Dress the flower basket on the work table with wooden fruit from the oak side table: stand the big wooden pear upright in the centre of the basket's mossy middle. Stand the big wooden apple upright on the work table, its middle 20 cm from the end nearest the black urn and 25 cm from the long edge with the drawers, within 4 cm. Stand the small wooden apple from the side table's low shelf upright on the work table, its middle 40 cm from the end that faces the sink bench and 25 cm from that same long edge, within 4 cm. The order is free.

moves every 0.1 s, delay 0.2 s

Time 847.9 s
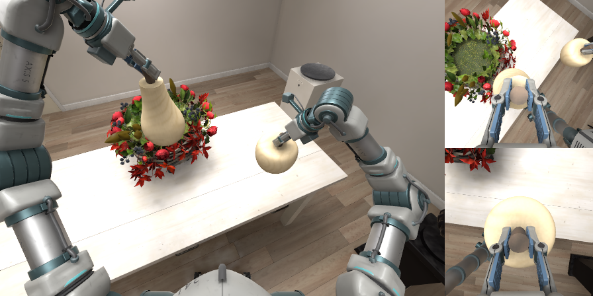C550 R552613358476590536586502551025e617614302 L456556364534584543584493447022e402571301 E500549

B543474482
B539477483
B536479485
B532481486
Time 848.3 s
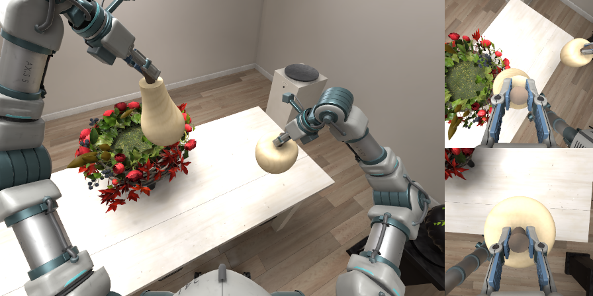C550 R552614357476590536586502551025e616614302 L456556364534584543584493447022e401571300 E500549

B527484488
B523487490
B519489493
B514491495
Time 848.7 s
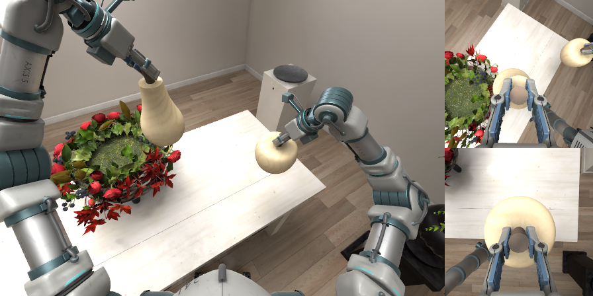C550 R552614357476590536586502551025e615614302 L456556364534584543584493447022e401571300 E500549

B508495496
B503498498
hold
hold
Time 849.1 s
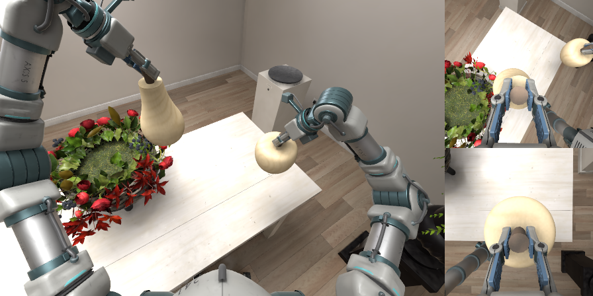C550 R551614357476590536586502552025e615614302 L455556364534584543584493447022e400571300 E500549

hold
hold
hold
hold
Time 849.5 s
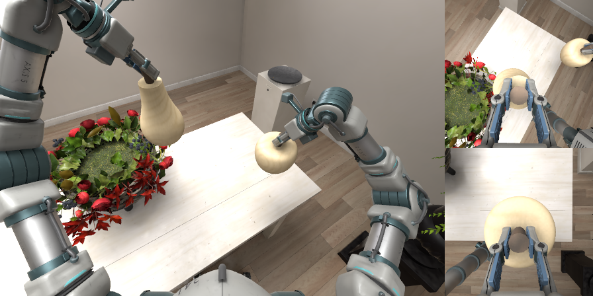C550 R552613358476590537586502552025e616614304 L456556364534584543584493447022e401571302 E500549

hold
hold
hold
R501503501500501500500e502498498 L487497498500497500500
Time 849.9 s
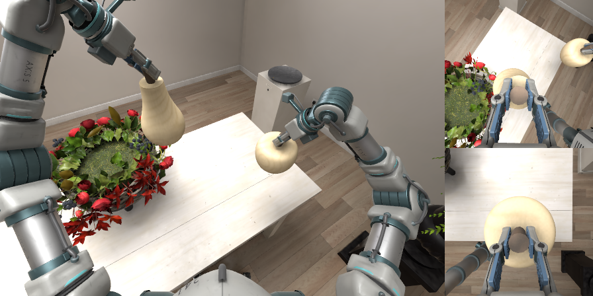C550 R552613358476590536586502551025e617614303 L456556364534584543584493447022e402571301 E500549

R503511507500502500500e505499495 L473497501500493500500e489498490
R504518511501502500500e504505496 L459497502500490500500e485498487
R505523514501503500500e502511498 L450496502501488500500e484501488
R506527516500504500500e501514500 L446497503500487500500e487503490
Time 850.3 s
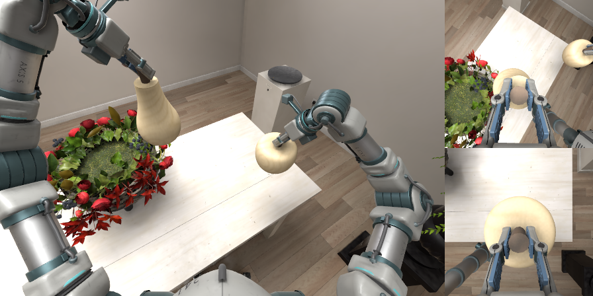C550 R553617360476590537586502550025e618614302 L451557365532584544587493451022e399571299 E500549

R506528517500504500500 L446497504500486500500e489502491
R507529518500504500500 L446497504500486500500
R508530518500504500500 L446496503500486500500
R508530518500504500500 L447496503500486500500
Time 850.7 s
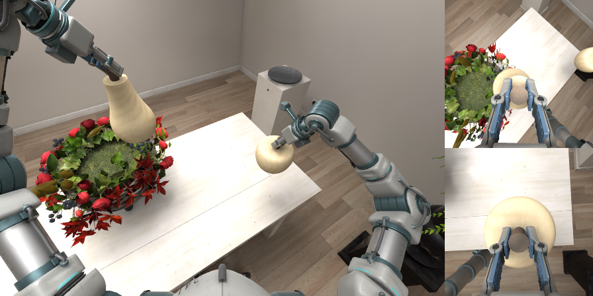C550 R556629368478590538589502546025e619619300 L429557368523584550595493469022e392572294 E500549

R508529518500504500500 L447497503501485500500
R508529518500504500500e492519505 L448497503501486500500
R508530518500505500500e492520504 L448497503501486499500
R508530518500505500500e492513505 L450503503500484500500
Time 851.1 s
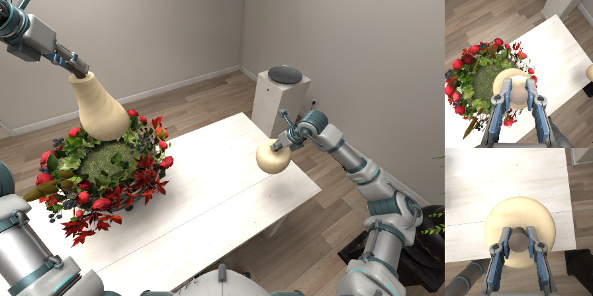C550 R560644377481590539592502540025e619625300 L405557371511584553599494490022e389572290 E500549

R508529518501504500500 L454511503500484500500
R508529518501504500500 L465522501501489500500
R508529518500504500500 L477531499
R507529518500504501500 L488536498500499500500
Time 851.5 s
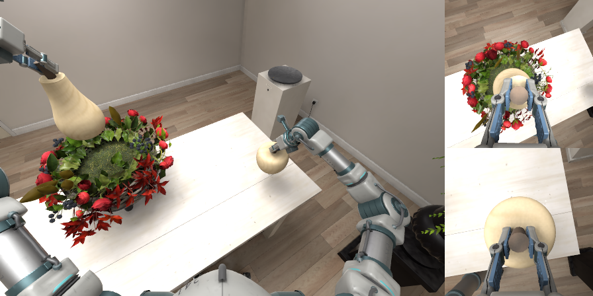C550 R563659386484590540594502534025e617632301 L382560374499584555599493512022e387573289 E500549

R507529518501504501500 L496538497
R508530517501505500500 L502539496
R508531514501505500500 L503539496
R507531510 L503539496
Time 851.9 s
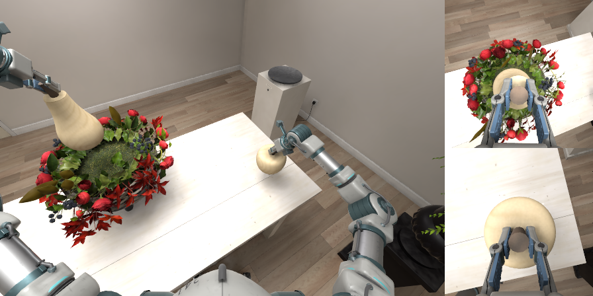C550 R567674396486590541596502528025e613638303 L375577375497583556598493517022e376585284 E500549

R504530507 L503539496
R502527502 L503538496
R501523498 L502536496
R501517497 L501528495
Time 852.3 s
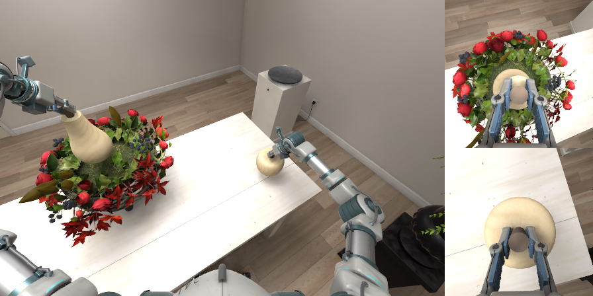C550 R570689402488590542597502524025e609643305 L375596375497583556598493517022e369597279 E500549

R501511497 L502520495
R501506497 L502512496
R501504497 L502507497
R501503498 L502505497
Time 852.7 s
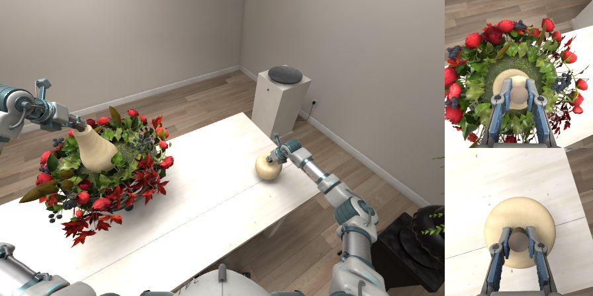C550 R570699402488590543597502524025e607647304 L375611375497583555598493517022e365604274 E500549

R501503498 L502504497
L502502497499500500500
R500500498 L501503498
R500500499
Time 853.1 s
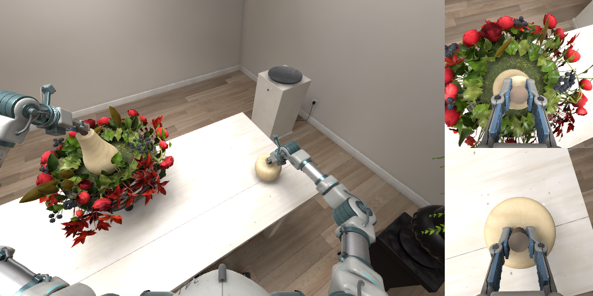C550 R570701402488590543597502524025e606649305 L375614375497583556598493516022e364605273 E500549

R500500499499500500500
hold
R500502499499500500535 L501504500499500500538
hold
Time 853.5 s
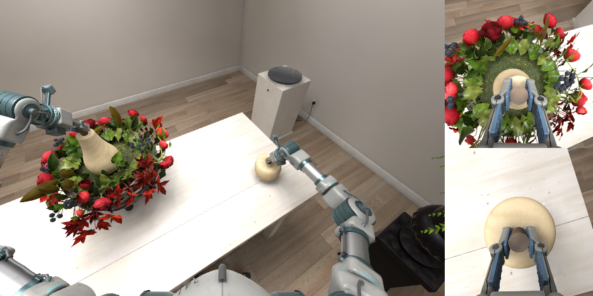C550 R569702403488590543597502524025e606649306 L375614375497583555598493517022e364605275 E500549

hold
hold
hold
hold
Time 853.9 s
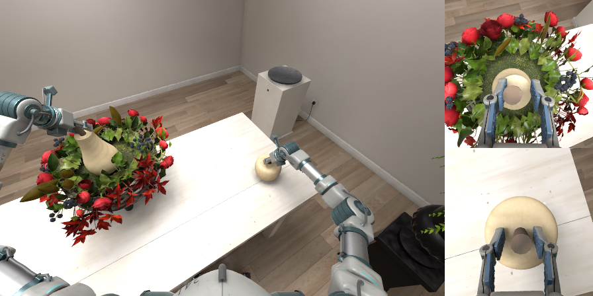C550 R569703403488590542597502524055e606649306 L375616376497584555598493517047e364605274 E500549

R502497498 L502496496
R502492496 L502487492
R503486494 L503477487
R504480491 L508466480
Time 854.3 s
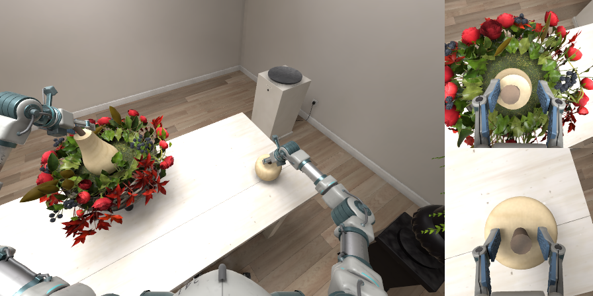C550 R569702403488590542597502524060e606649306 L375615375497584555598493517060e364605274 E500549

R504476488 L515461477500501500507
R504473485 L527467481500508501500
R504472482500500500507 L538478489499515502512e505489506
R503476479501497500500 L545487495498517502500
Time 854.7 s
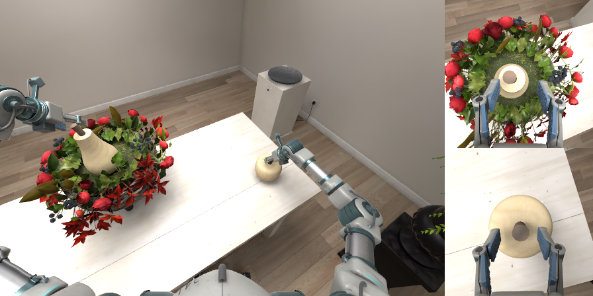C550 R570695399488590542597502524060e611646303 L378603368497583555598493516062e365602273 E500549

R501481477501493500517 L551491497498518502507
R499485474501491501500 L553493497498519502500
R498488472502489501512 L552492496499519502507
R498490470502489501500 L552492496499518501500
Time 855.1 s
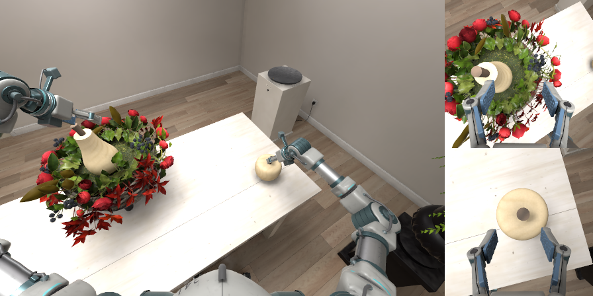C550 R571685391486589543596501528075e618643298 L396597365507584553600496492080e367598277 E500549

R498491471502489501509 L552492496499518501507
R498493475501490501500 L549493497499517502500
R498495479501492500503 L544494497499515502500e516489519
R498495484501494500500 L534495498499512501500e513491514
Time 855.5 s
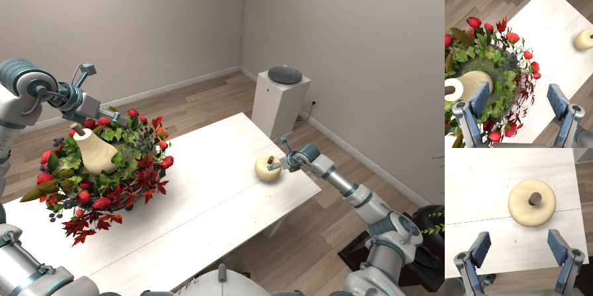C550 R569680379479588543590500543093e626641290 L419594364519586548594499465094e372595285 E500549

R499496489 L523495498499508500500
R499497494500498501500 L511497498500504500500
R499498497
L499499498500501499500
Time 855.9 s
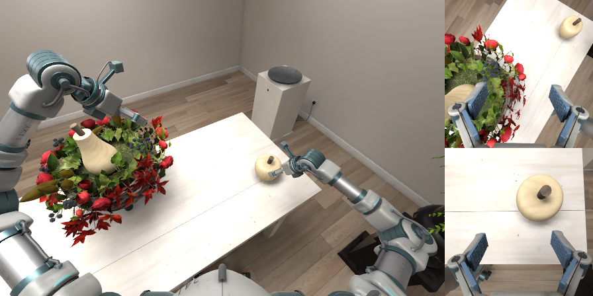C550 R568679372475587543586500551096e628639285 L434592363525587542586500448094e377591291 E500549

hold
hold
hold
hold
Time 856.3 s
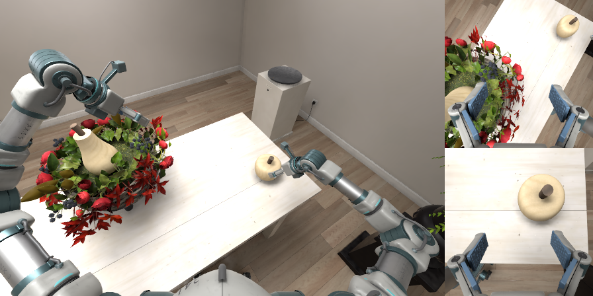C550 R568678372474587542586500552096e629639285 L435592363526587542585500447094e377591291 E500549

hold
R500498500
hold
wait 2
B498500498
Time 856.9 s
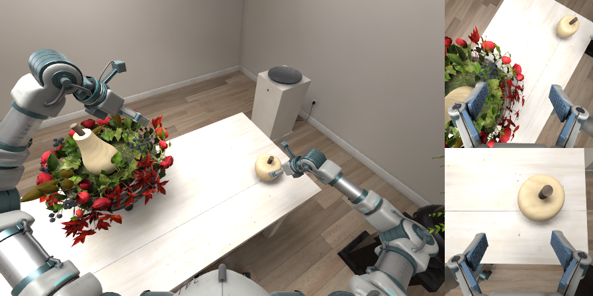C550 R568678372474587542586500552096e629639285 L435592363526587542585500447094e377591291 E500549

B492500493
B483501486
B473502478
B464503471
B457504464
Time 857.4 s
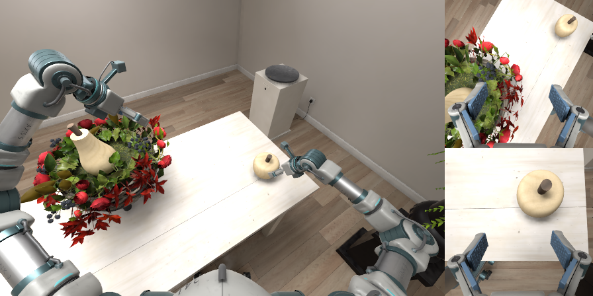C550 R568679371474587542586501552096e629639283 L435592362527587541585499447094e377591289 E500549

B450504459
B444505454
B439506449
B436507446
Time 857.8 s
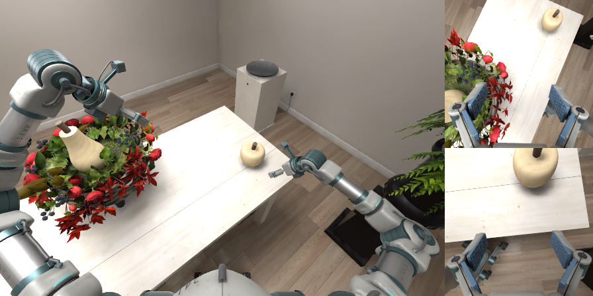C550 R568678371474587542586500552096e629639284 L434592362526587542585500447094e376591290 E500549

R498498497500500499500 B433507444
B432507443
B432507443
B433507444
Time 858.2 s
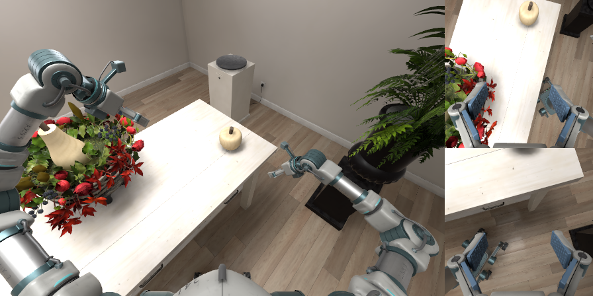C550 R567679372474587542586500552096e628639284 L434592363526587542585500447094e375591290 E500549

B436506446
B439506449
B444506453
B450505458
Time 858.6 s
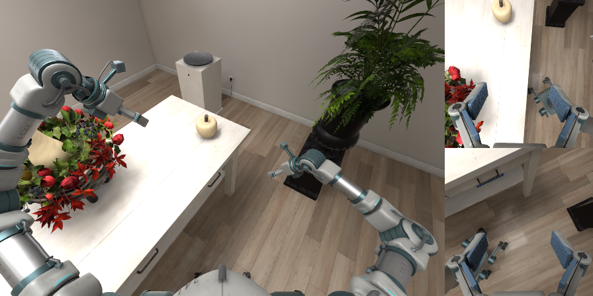C550 R567679372474587542586500552096e627639286 L434592363526587542585500447094e375591291 E500549

B457503464
B465502470
B473502477
B482501485
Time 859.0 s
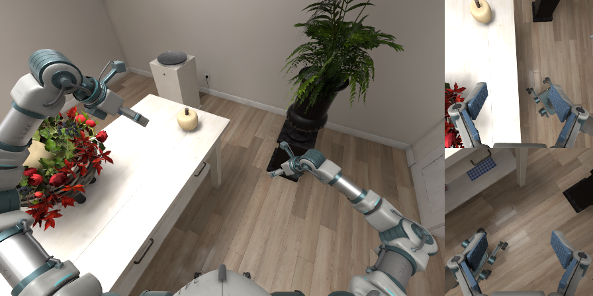C550 R567678373474587542586500552096e628639287 L434592364526587542585500447094e376591292 E500549

B491501492
R499499501 B498500496
B500500495
B501499490
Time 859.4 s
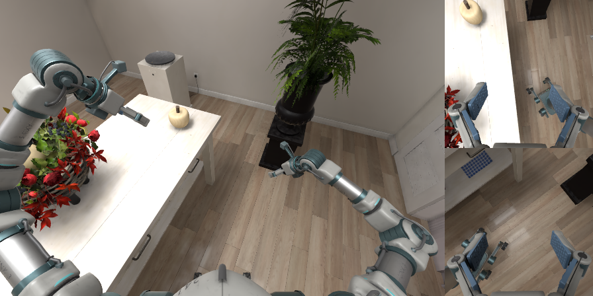C550 R568678373474587542586500552096e628640287 L435592364526587542585500447094e377591293 E500549

B501499483
B501498477
B501498472
B502497467
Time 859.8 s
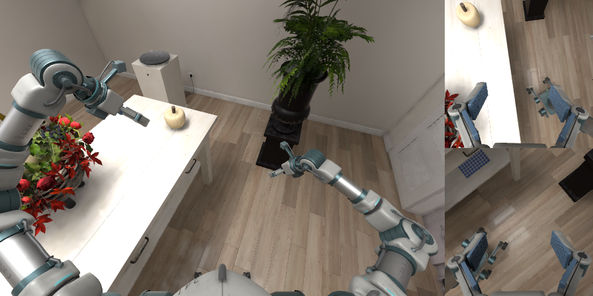C550 R568679372475587542586500552096e629639285 L435592363527587542585500447094e378591291 E500549

B502497462
B502497457
B502497452
B502496447
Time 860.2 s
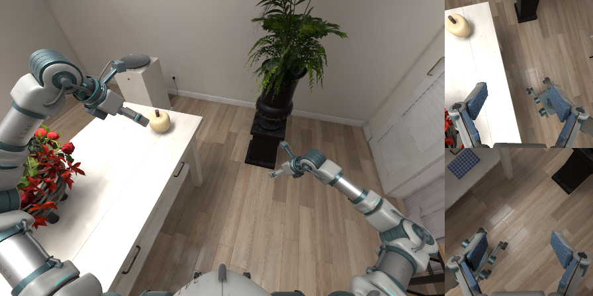C550 R568678372475587542586500552096e629639285 L435592363527587542585500447094e377591291 E500549

B502496443
B503496439
B503495435
B503495431
